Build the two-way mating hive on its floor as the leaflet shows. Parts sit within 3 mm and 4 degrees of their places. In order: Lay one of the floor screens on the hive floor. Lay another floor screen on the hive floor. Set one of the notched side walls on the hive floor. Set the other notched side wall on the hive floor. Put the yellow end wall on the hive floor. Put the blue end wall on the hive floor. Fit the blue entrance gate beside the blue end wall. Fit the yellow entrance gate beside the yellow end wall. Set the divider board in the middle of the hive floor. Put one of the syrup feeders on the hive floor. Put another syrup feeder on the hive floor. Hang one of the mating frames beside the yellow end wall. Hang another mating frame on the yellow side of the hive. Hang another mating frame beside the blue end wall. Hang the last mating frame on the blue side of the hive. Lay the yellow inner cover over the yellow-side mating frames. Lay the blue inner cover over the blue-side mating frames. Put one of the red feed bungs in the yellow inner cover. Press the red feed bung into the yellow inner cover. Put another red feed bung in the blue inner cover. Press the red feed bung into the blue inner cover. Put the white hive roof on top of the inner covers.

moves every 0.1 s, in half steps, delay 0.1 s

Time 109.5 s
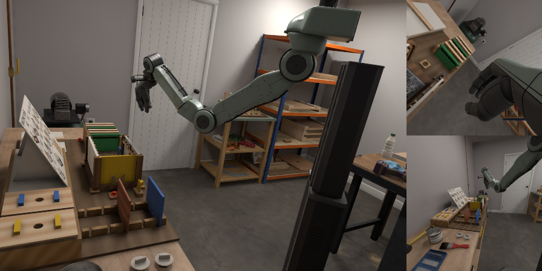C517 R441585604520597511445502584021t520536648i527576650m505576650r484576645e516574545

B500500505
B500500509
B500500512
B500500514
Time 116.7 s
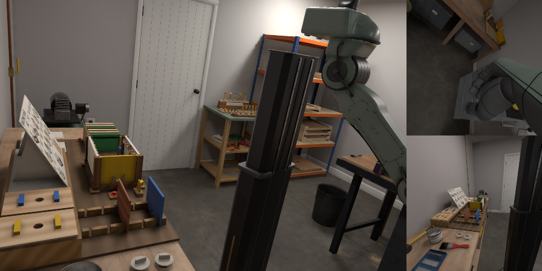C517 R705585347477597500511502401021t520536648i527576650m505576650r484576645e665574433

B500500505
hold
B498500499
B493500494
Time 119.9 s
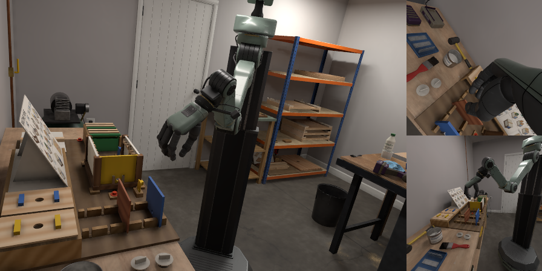C517 R490585471487597519425502434021t520536648i527576650m505576650r484576645e539574550

B467502470
B471501476
B476501482
R503500495 B482501486
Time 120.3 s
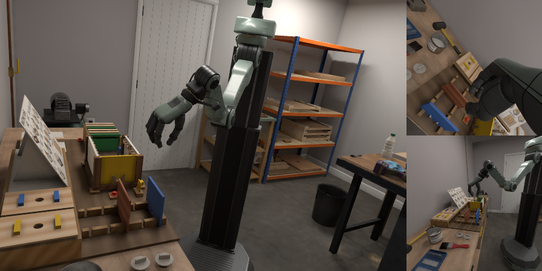C517 R478585492488597520419502441021t520536648i527576650m505576650r484576645e533574568

B487501490
R501502496 B492501494
hold
hold
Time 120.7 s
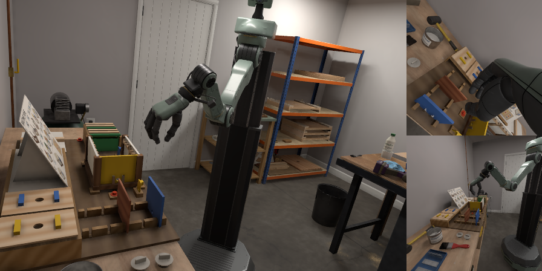C517 R476585499489597520418502443021t520536648i527576650m505576650r484576645e532574575

hold
hold
hold
hold
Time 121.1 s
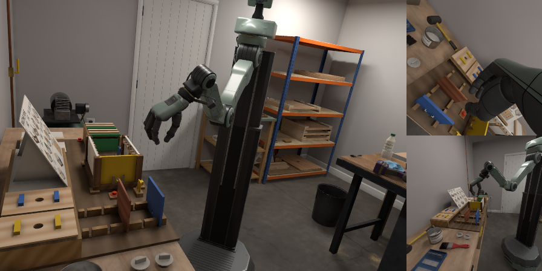C517 R475585499489597520418502443021t520536648i527576650m505576650r484576645e532574575

hold
hold
R508506500502500501500i500501500m500501500r500501500
R516516504507500504500
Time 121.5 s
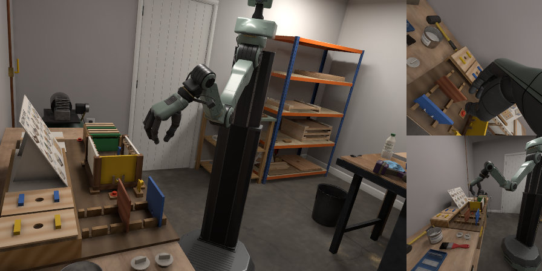C517 R475585499489597520418502444021t520536648i527576650m505576650r484576645e532574575

R516540506515500508500
R512566507520500511500
R505586505522502513500
R499594502523502515500
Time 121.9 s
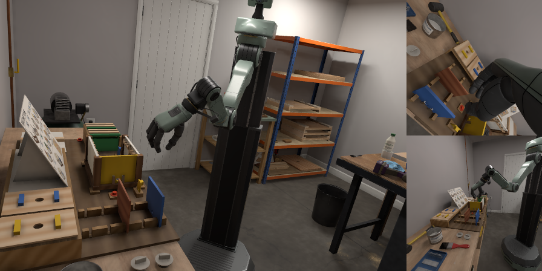C517 R478596501482593532417503444022t520536648i527577650m505577650r484577645e536576576

R494598502522500513500
R492598502520500511500
R494590500513500509500
R494580500508500506500
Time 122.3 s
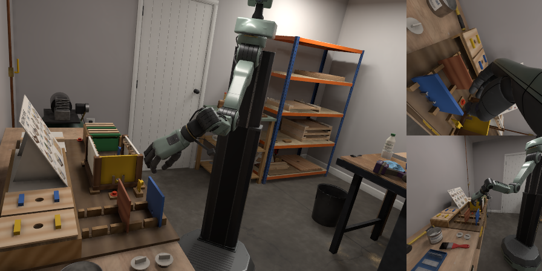C517 R476617502474585547416505445022t520536648i527577650m505577650r484577645e540578576

R496562501
R498540501
R500520500
R500506500500500500500
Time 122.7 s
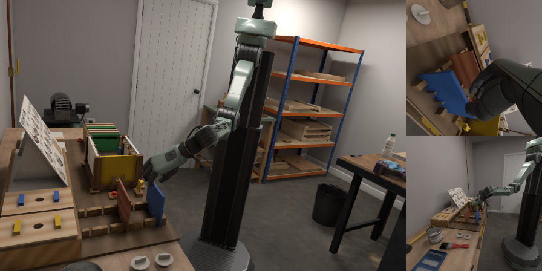C517 R475629502473583549416504446022t520536648i527577650m505577650r484577645e540577576

hold
hold
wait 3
R498498501
hold
